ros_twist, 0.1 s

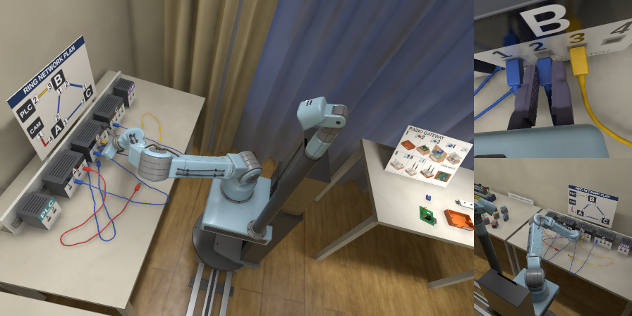R 704 -18 69, 80 -1 -60, -1 -100 -1, 15. Base. Camera 195 689 1105, -8 -63 -77, -96 -15 22

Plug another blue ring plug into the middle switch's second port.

twist: {linear: {x: 0.045, y: 0.007, z: 0.000}, angular: {x: 0.00, y: 0.00, z: 0.00}}
gripper: {position: 0.000}
cmd_vel: {linear: {x: 0.000, y: 0.000}, angular: {z: 0.00}}
